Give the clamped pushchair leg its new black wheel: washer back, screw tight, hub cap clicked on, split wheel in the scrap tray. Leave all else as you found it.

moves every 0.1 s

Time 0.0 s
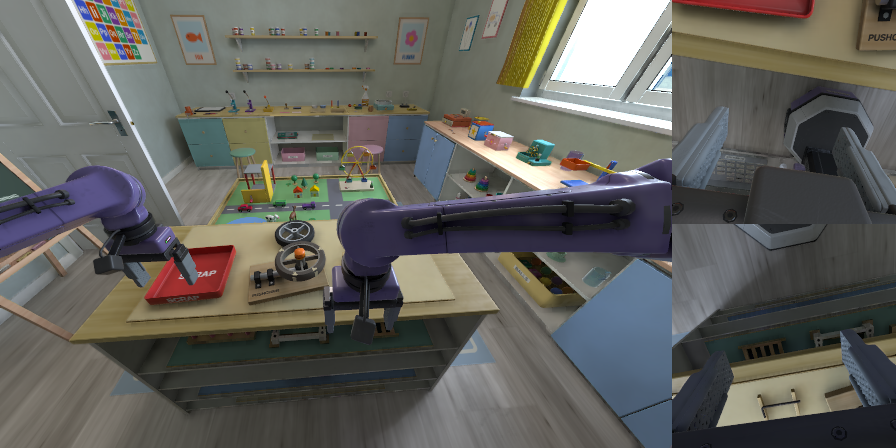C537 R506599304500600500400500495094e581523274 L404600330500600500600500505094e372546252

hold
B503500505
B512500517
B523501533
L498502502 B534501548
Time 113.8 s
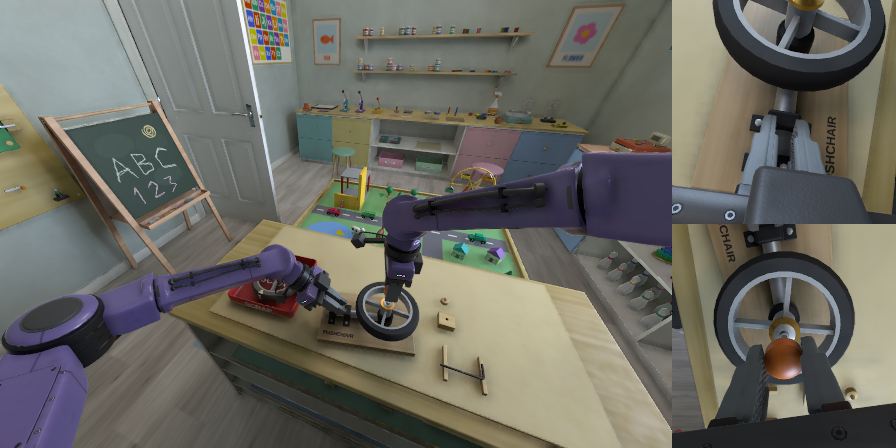C537 R528614332500600500514500599030e565516271 L501636336572569488484500401015e396583293

R500525502
R500522501
R500518501
R500514501
R500513502
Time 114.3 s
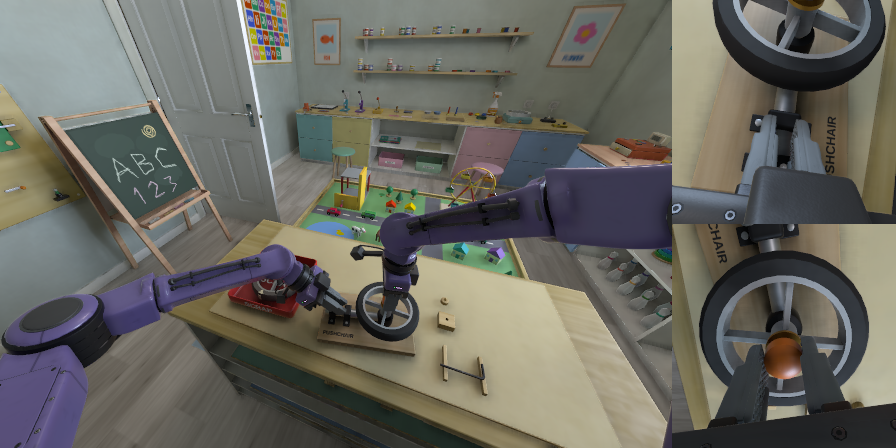C537 R528623332500600500514500599030e563518275 L501636336572569488484500401015e396583293

R500512502e501505507
R500514502
hold
R501515501
hold
hold
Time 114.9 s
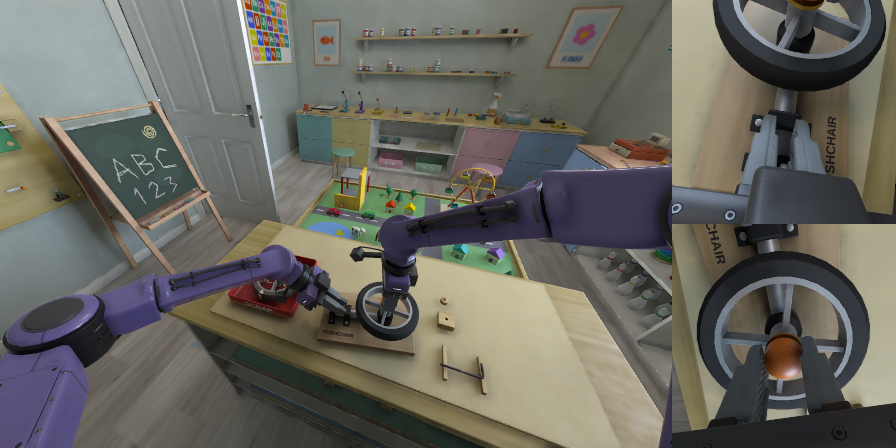C537 R528624333500600502514498599030e563519276 L501636337572569489484501401015e396583294

R501518501498500500500
R501520501
R501520501
hold
R500515501
R500510501
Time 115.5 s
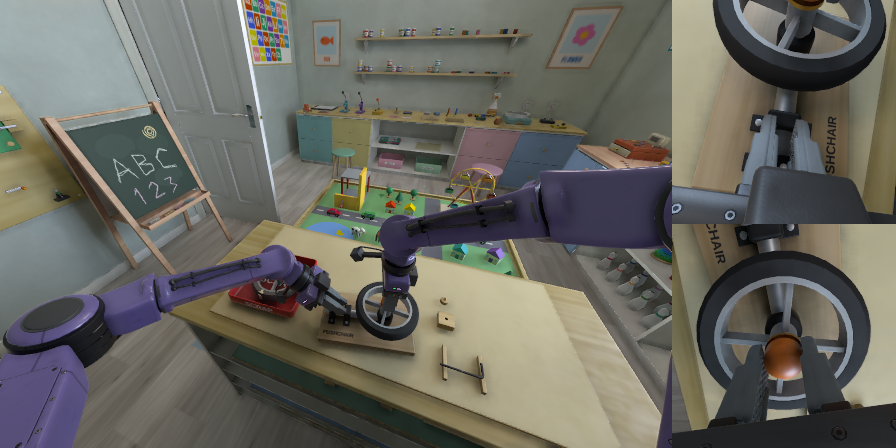C537 R528624333500600501514499599030e563519277 L501636337572569489484501401015e396583294

R500509501
hold
hold
R500504501
R500499501
R500498501
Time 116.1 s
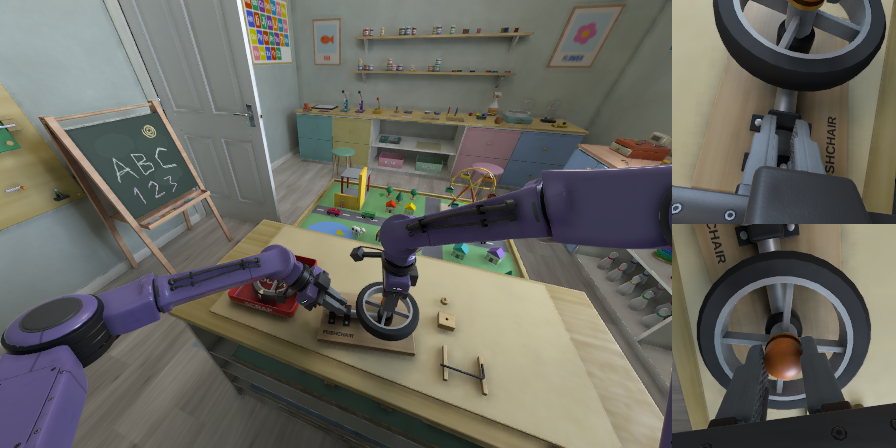C537 R528624332500600500514500599030e563518275 L501636336572569489484501401015e396583293

hold
hold
hold
R500498501500500500514 L499505500500500502503
L499498500
L499486500
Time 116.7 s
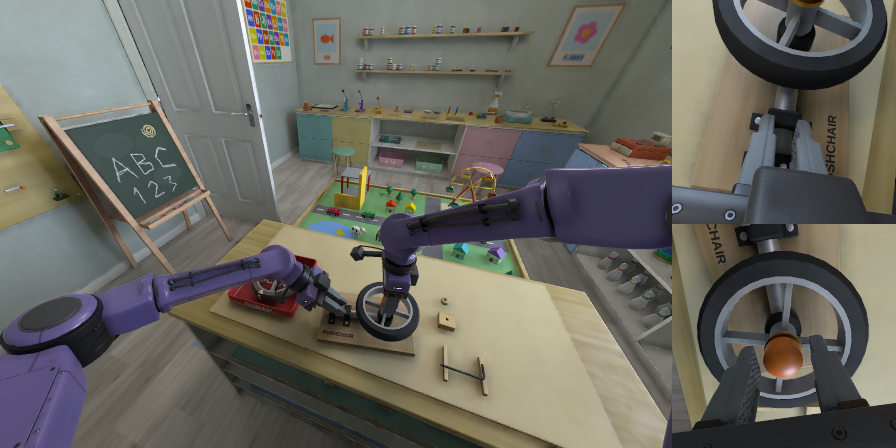C537 R528623332500600500514500599044e563518274 L500636336571569489484500401018e396582292

L498475500500500501540
L494467499500500500540
R500499500500500500536 L490463496500500500522
R500492500 L481463492
R501481500 L473466488
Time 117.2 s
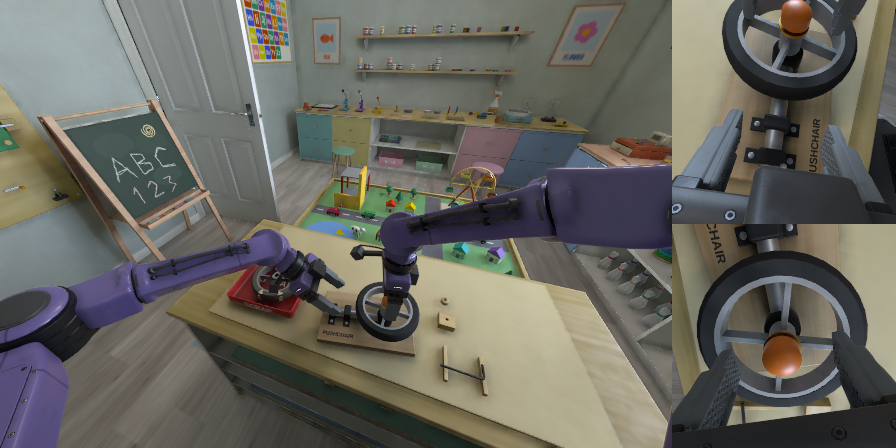C537 R528622332500600500514500599080e563518273 L497622335571570489484500401070e392575290

R505467496e512491482 L468471485e473492478
R512458491e518488474 L468476484
R527462481e527488465 L474483487
R540472472e534490459 L482488491
R545485468499500500500e553502465 L491494495
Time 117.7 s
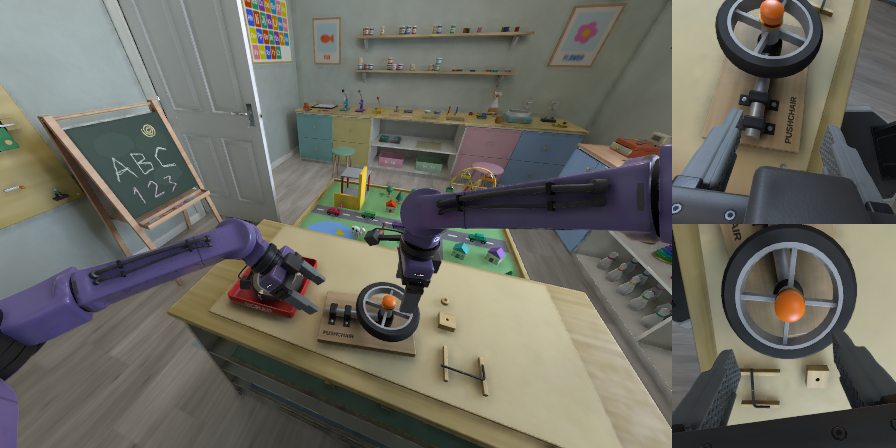C537 R536607326500600501514499599080e573513261 L485612329571570489484500401070e382572281

R544492469e580525478
R539497473e593546489
R533498479e583554493
R524499485e558547496
R513499491e531529498
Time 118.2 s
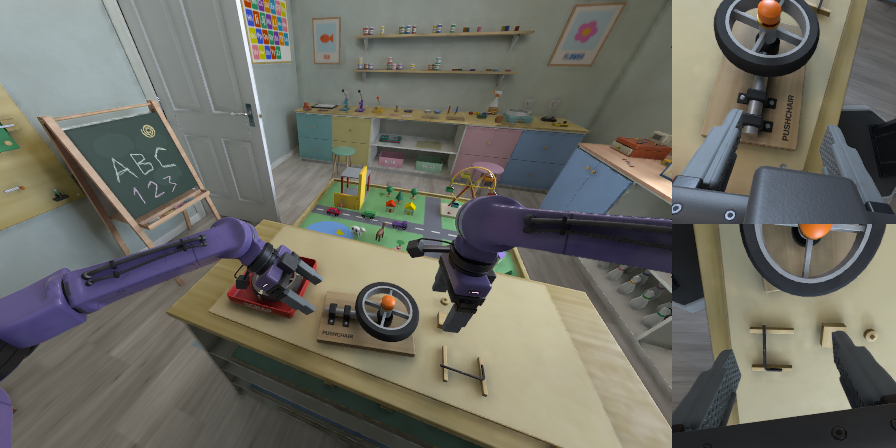C537 R552605315499600500514500599080e605529253 L484612329571570489484500401070e380572280

R505500496
hold
hold
L500500500
hold
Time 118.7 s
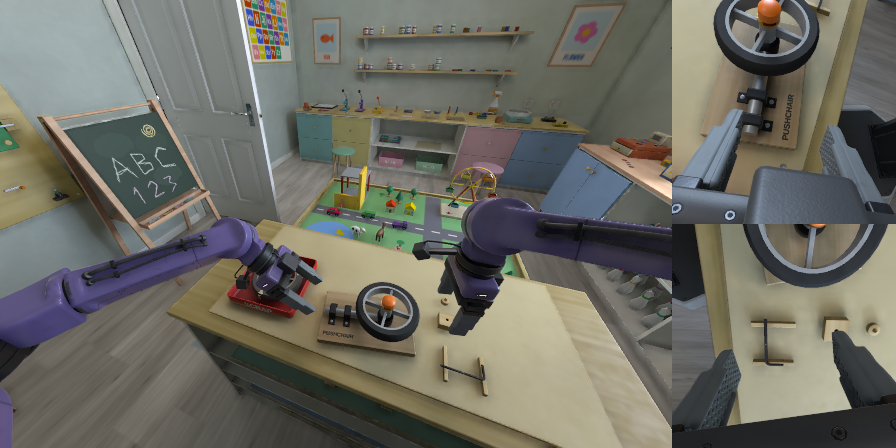C537 R554605314500600500514500599080e609532253 L484612329571570489484500401070e381572280

hold
R499500499 L499500500
R499500498 L499501501
hold
R500500499 L499500500
hold
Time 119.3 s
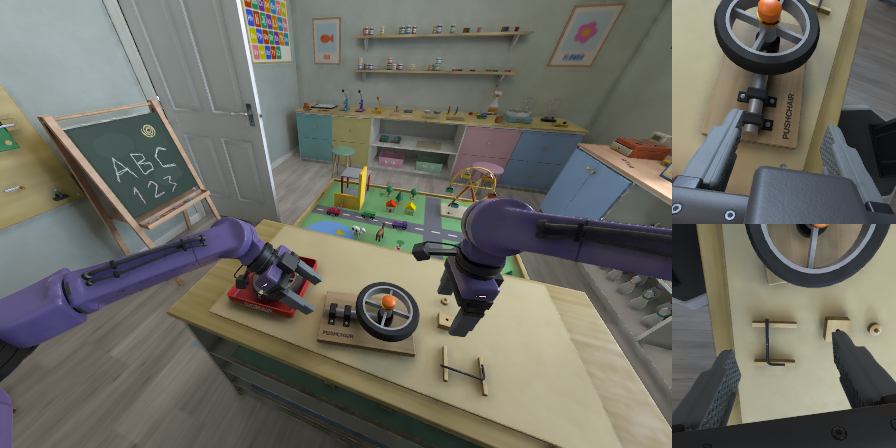C537 R553605313500600500514500599080e609532253 L483612329571570489484500401070e381572280

hold
hold
hold
hold
hold
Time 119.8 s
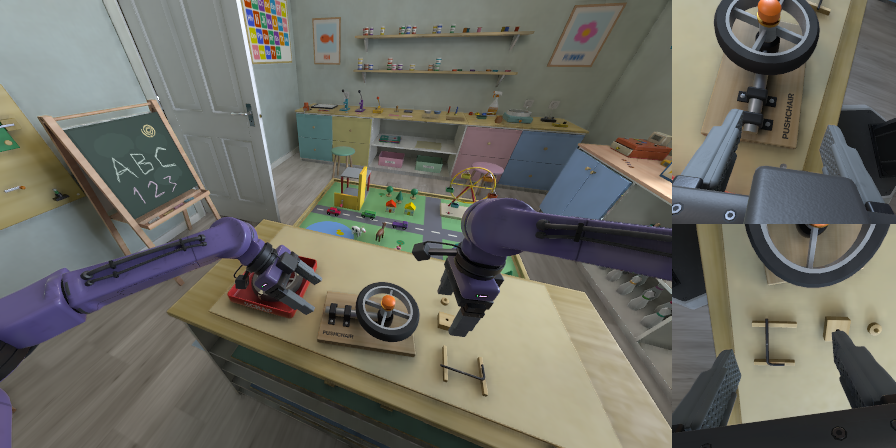C537 R553605314500600500514500599080e609532253 L483612329571570489484500401070e381572280

done
